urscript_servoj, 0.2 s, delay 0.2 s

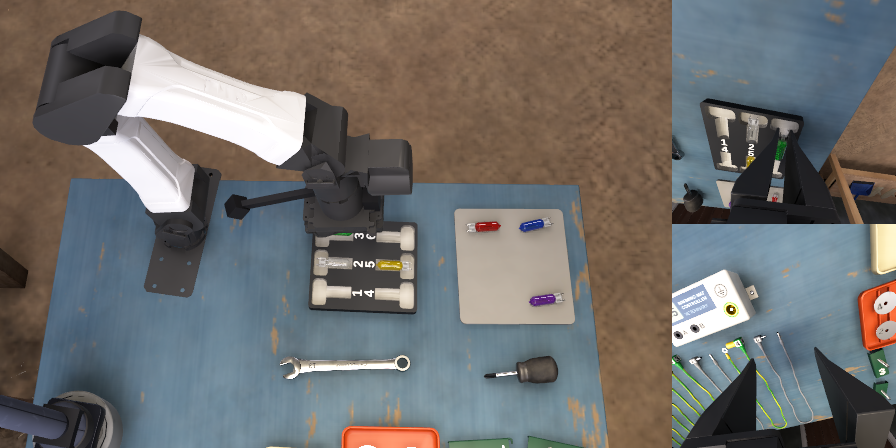R joints 0 26 75 81 90 1, 397 -296 115, -2 0 -100, 1 100 0, 75. L joints -6 -12 134 49 89 0, 258 318 35, 15 0 -99, -10 99 -1, 13. Camera 346 -56 989, -7 37 -93, 99 16 -1
servoj([0.0078, 0.4489, 1.3012, 1.4125, 1.5688, 0.0207]) # right
rq_move(0) # right
servoj([-0.0994, -0.2085, 2.3428, 0.8539, 1.5598, 0.0071]) # left
rq_move(211) # left

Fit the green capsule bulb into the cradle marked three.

servoj([-0.1000, -0.1882, 2.3852, 0.7903, 1.5653, 0.0122]) # left
rq_move(216) # left
